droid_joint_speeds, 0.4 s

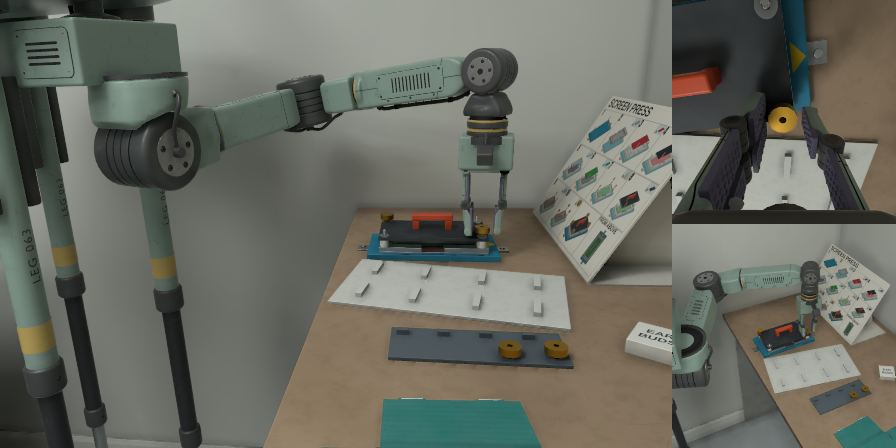R joints -81 95 82 98 83 97 68, 666 275 66, 0 -1 -100, 100 8 0, 32. Torso joints 604. Base. Camera 762 -627 339, -36 89 -29, 93 36 -4

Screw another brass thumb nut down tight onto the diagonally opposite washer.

[-0.01, 0.07, 0.07, -0.01, -0.06, -0.07, -2.07, 0.73, 0.003, 0.000, 0.000, 0.000]
